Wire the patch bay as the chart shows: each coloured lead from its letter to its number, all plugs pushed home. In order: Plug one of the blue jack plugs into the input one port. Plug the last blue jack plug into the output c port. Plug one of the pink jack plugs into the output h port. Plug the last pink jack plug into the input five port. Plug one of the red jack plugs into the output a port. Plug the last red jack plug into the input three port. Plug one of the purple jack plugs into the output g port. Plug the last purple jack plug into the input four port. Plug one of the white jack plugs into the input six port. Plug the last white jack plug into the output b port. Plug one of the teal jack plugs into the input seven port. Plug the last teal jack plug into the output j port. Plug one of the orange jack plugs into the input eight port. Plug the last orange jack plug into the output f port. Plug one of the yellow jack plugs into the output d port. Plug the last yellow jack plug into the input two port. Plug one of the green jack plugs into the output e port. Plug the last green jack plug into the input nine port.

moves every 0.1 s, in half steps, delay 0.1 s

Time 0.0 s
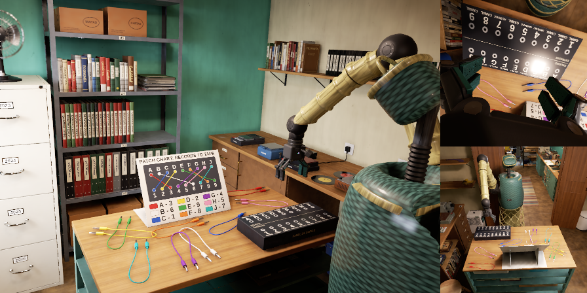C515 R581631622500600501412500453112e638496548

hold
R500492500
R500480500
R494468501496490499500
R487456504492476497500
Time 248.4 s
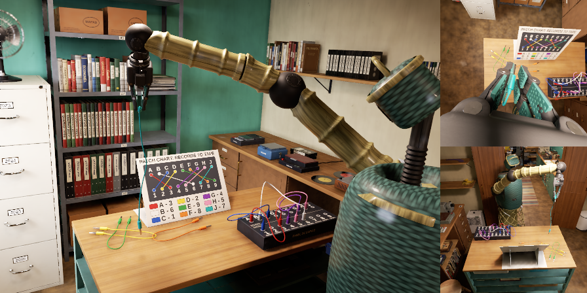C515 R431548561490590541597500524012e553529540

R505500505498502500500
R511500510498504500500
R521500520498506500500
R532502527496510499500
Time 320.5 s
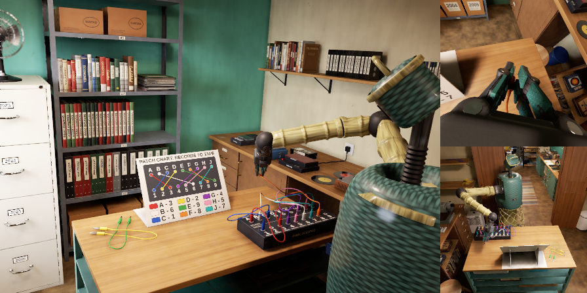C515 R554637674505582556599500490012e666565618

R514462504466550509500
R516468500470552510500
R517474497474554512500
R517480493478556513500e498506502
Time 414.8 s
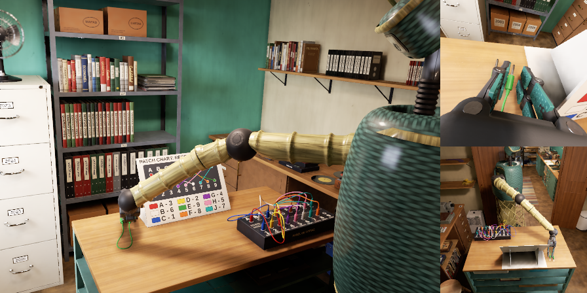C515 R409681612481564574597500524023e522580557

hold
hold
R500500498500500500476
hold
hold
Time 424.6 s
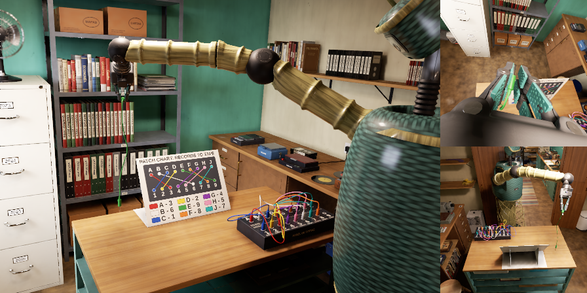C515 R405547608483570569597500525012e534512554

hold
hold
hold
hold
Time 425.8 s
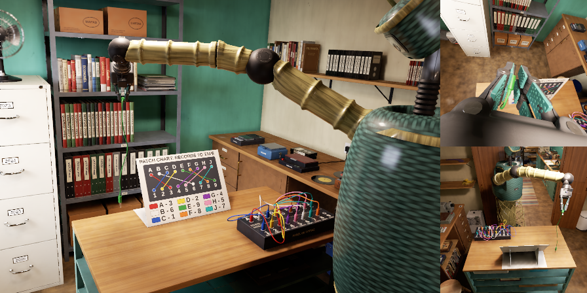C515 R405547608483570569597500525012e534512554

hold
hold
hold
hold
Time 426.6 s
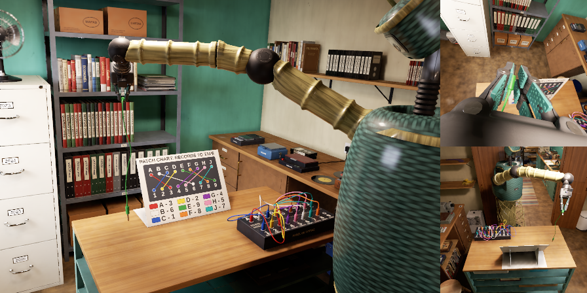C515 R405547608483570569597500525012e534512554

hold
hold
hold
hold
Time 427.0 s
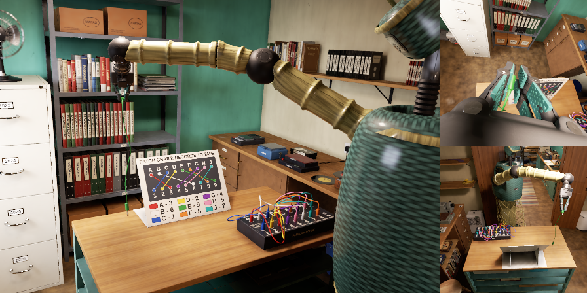C515 R405547608483570569597500525012e534512554

hold
hold
hold
hold
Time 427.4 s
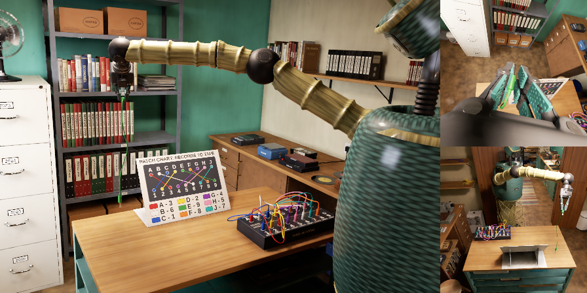C515 R405547608483570569597500525012e534512554

hold
hold
hold
hold
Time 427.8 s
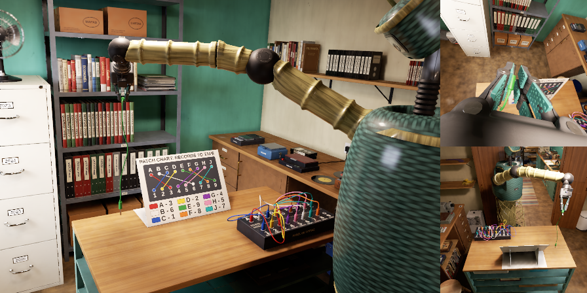C515 R405547608483570569597500525012e534512554

hold
hold
hold
hold
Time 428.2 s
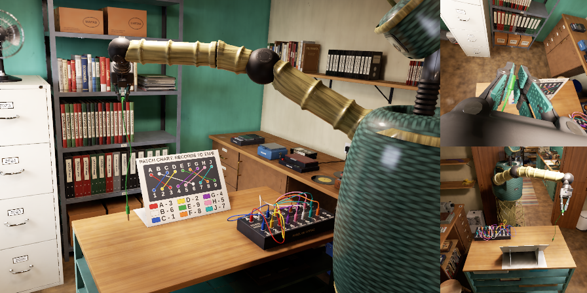C515 R405547608483570569597500525012e534512554

hold
hold
hold
hold
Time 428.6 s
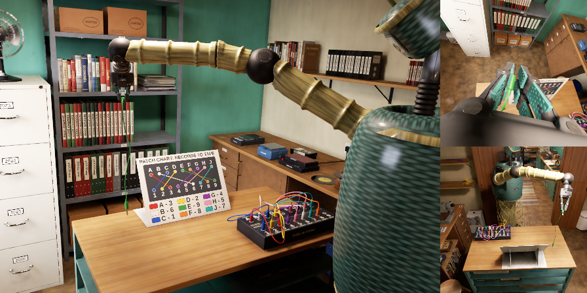C515 R405547608483570569597500525012e534512554

hold
hold
hold
hold
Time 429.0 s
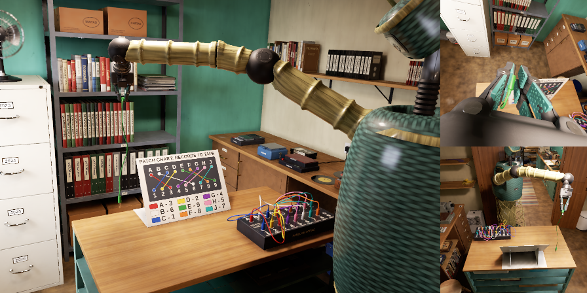C515 R405547608483570569597500525012e534512554

hold
hold
hold
hold
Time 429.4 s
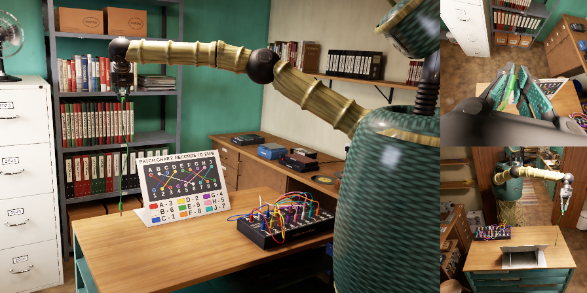C515 R405547608483570569597500525012e534512554

hold
hold
hold
hold
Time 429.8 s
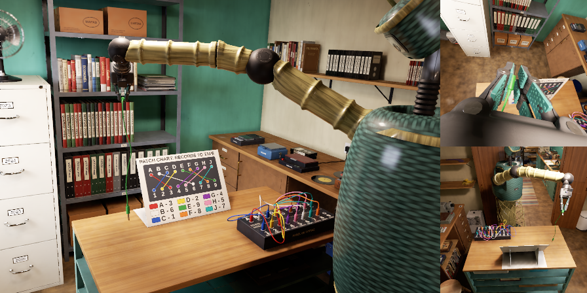C515 R405547608483570569597500525012e534512554

hold
hold
hold
hold
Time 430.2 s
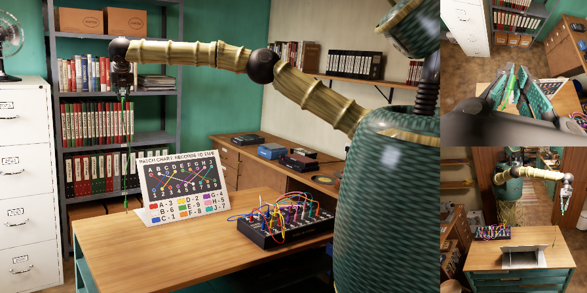C515 R405547608483570569597500525012e534512554

hold
hold
hold
hold
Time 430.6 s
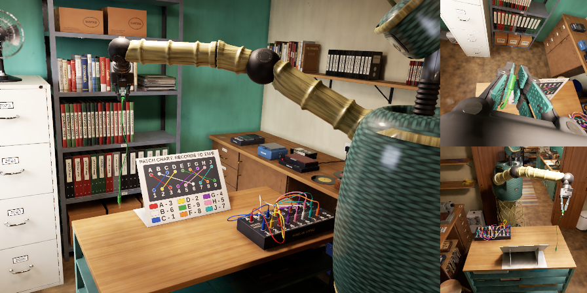C515 R405547608483570569597500525012e534512554

hold
hold
hold
hold
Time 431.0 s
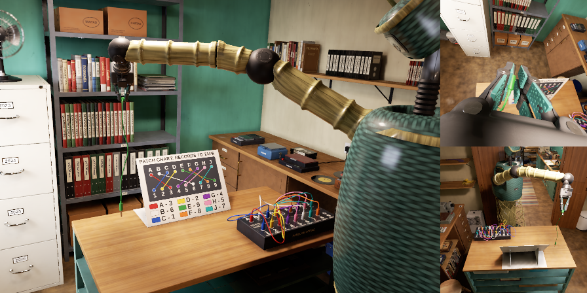C515 R405547608483570569597500525012e534512554

hold
hold
hold
hold
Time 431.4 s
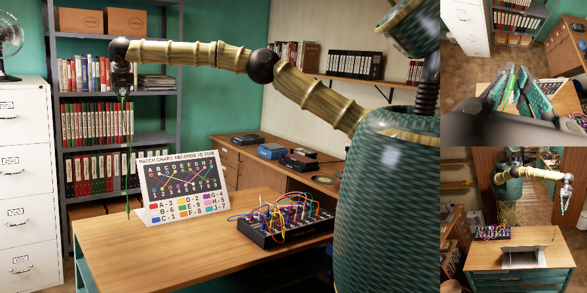C515 R405547608483570569597500525012e534512554

hold
hold
R507500497498500500500
R517502497496500499500
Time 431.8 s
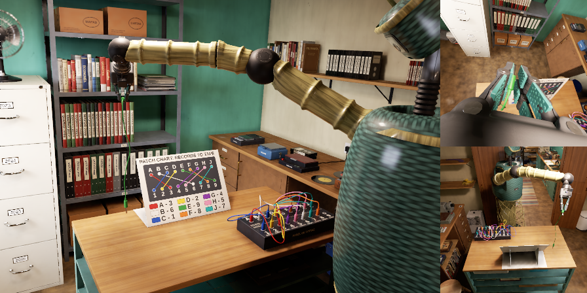C515 R405548608483571569597500525012e535512554

R531502495492500499500e530476531
R544502491488500496500
R558506489485500496500
R572510483481500495500
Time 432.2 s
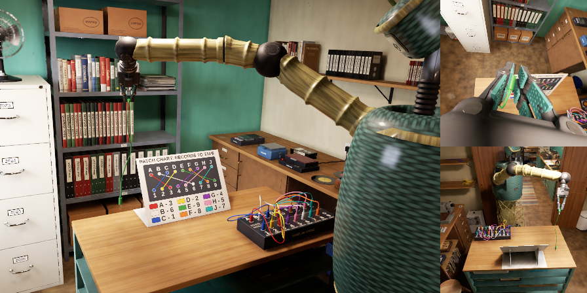C515 R414549606484576563597500525012e544504562

R586510479477498494500e579458563
R597510477473498494500e587464568
R605512478471500491500e589470567
R605514476471500491500e587478564
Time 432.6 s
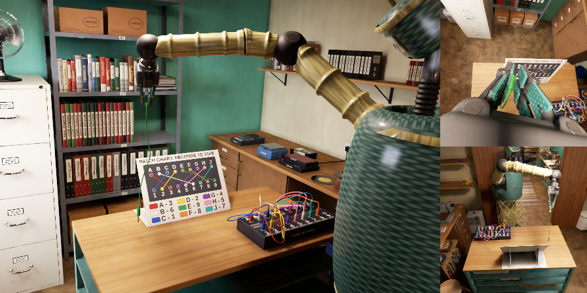C515 R434551602486586549597501526012e563495576

R603514474471500491500e587486562
R603514474469500489500e584496560
R605516474469500489500e584500558
R605518476469500491500e584506556
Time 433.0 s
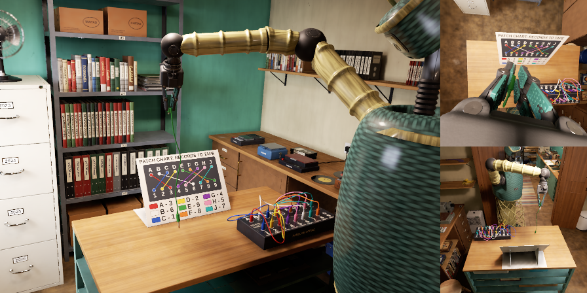C515 R457555596491595530596500527012e582493589

R603520474469500491500e584514556
R601522473469500489500e581520553
R599528473469498489500e579526551
R595538474469498489500e575532548
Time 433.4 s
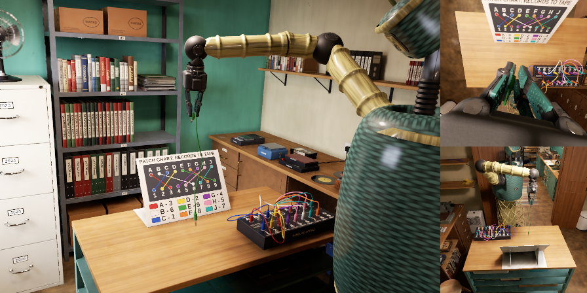C515 R480560591497600509596501527012e601496601

R584558483473500492500e564540546
R568576490479500493500e552546543
R549592500485500494500e535548538
R535600508490500496500e523546532
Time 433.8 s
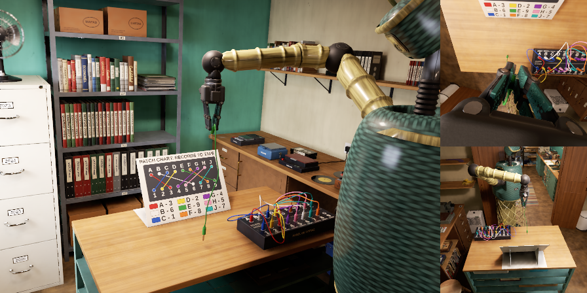C515 R495576589502600494596500528012e613506611

R538596514494500499500e530546531
R551586522494500499500e544546531
R568574531494500499500e558544529
R577564536494500499500e571544527
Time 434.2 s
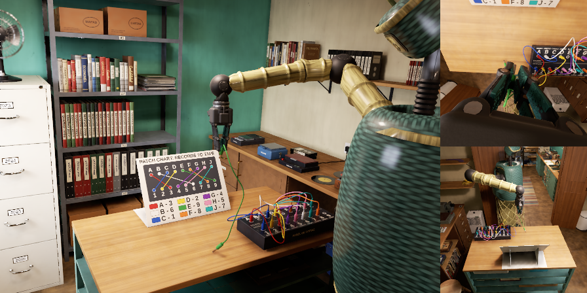C515 R506595594503599489596500528012e622516617

R583554537492500497500e579546527
R583546537492500497500e579546523
R585544540490500496500e582548519
R587544540488500496500e583550515
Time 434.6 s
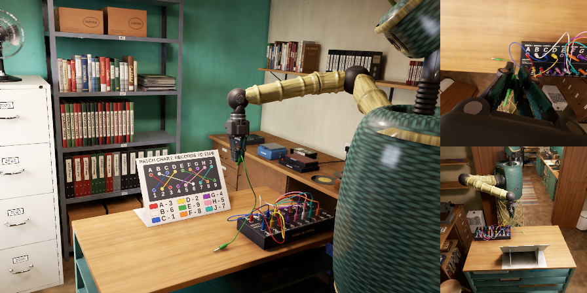C515 R525607604504598483596501528012e641526623

R587544540486500496500e581552511
R587542540487500494500e578556508
R585542540485498494500e574552504
R583546539481498495500e567550500
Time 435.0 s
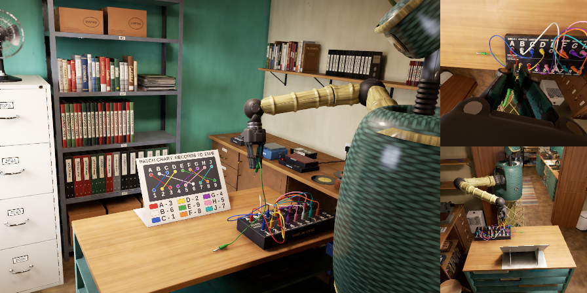C515 R545617613507596472596501528012e659538625

R583550539479500493500e561552499
R579552539479500493500
R573558536477500492500
R568560531475500492500
